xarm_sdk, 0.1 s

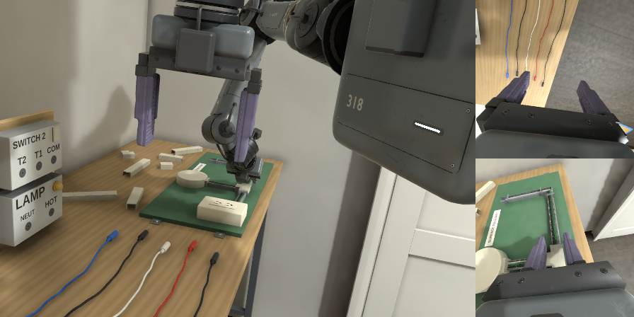R -15 -676 44, -41 -69 -60, -86 51 0, 35. L 319 -21 334, 1 -3 -100, -91 42 -2, 94. Base. Camera 420 396 451, -33 -90 -29, -94 31 12
right.set_servo_cartesian([-14.7, -675.6, 43.7, 179.9, -53.0, -120.3])
right.set_gripper_position(317)
left.set_servo_cartesian([318.7, -21.2, 334.2, -178.8, -1.3, -114.6])
left.set_gripper_position(850)
base.move(0.0, 0.0, 0.0)

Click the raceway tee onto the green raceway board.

right.set_servo_cartesian([-5.5, -659.5, 41.5, 179.8, -53.0, -120.2])
right.set_gripper_position(26)
left.set_servo_cartesian([318.8, -20.8, 334.2, -178.8, -1.3, -114.6])
base.move(-0.1, 0.0, 0.0)
